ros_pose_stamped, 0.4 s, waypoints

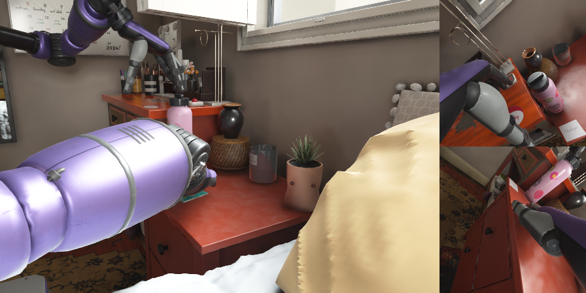R 690 -310 568, 18 10 -98, 36 92 16, 54, tips 97 182 130, 48 253 165, 7 272 174, -30 254 170, -69 215 149. L 771 134 925, 0 0 -100, -100 0 0, 168, tips 26 19 216, 37 -182 218, 7 -183 219, -22 -184 213, -49 -181 180. Camera 398 -986 981, 49 84 -23, 86 -50 0
right_pose: {position: {x: 0.6904, y: -0.3095, z: 0.5682}, orientation: {x: 0.190, y: 0.976, z: 0.066, w: 0.081}}
right_gripper: {position: 0.0544}
right_thumb: {thumb_x: 0.0972, thumb_y: 0.1817, thumb_z: 0.1297}
right_index: {index_x: 0.0478, index_y: 0.2527, index_z: 0.1649}
right_middle: {middle_x: 0.0067, middle_y: 0.2718, middle_z: 0.1743}
right_ring: {ring_x: -0.0304, ring_y: 0.2536, ring_z: 0.1703}
right_little: {little_x: -0.0694, little_y: 0.2145, little_z: 0.1486}
left_pose: {position: {x: 0.7714, y: 0.1340, z: 0.9248}, orientation: {x: 0.707, y: -0.707, z: 0.000, w: 0.000}}
left_gripper: {position: 0.1680}
left_thumb: {thumb_x: 0.0264, thumb_y: 0.0186, thumb_z: 0.2162}
left_index: {index_x: 0.0368, index_y: -0.1825, index_z: 0.2183}
left_middle: {middle_x: 0.0070, middle_y: -0.1831, middle_z: 0.2192}
left_ring: {ring_x: -0.0219, ring_y: -0.1839, ring_z: 0.2128}
left_little: {little_x: -0.0490, little_y: -0.1809, little_z: 0.1799}

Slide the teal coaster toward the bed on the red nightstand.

right_pose: {position: {x: 0.6873, y: -0.3265, z: 0.5609}, orientation: {x: 0.192, y: 0.978, z: 0.041, w: 0.071}}
right_gripper: {position: 0.0379}
right_index: {index_x: 0.0464, index_y: 0.2498, index_z: 0.1710}
right_middle: {middle_x: 0.0077, middle_y: 0.2578, middle_z: 0.1893}
left_pose: {position: {x: 0.7717, y: 0.1338, z: 0.9245}, orientation: {x: 0.707, y: -0.707, z: 0.000, w: 0.000}}
